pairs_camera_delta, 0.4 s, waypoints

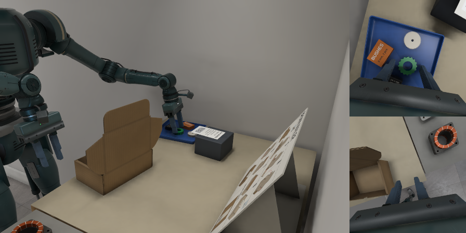R -340 117 825, 22 94 28, -62 35 -70, 34. L 14 48 1314, 22 94 26, -37 33 -87, 64. Base. Camera 1408, 3 -93 -37

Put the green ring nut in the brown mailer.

R: position x=+0 y=+0 z=+0 | L: position x=+0 y=+9 z=+4 rotation rx=+0.0 ry=+0.0 rz=-0.1 | base forward=+0 left=+0 turn_left=+0.0
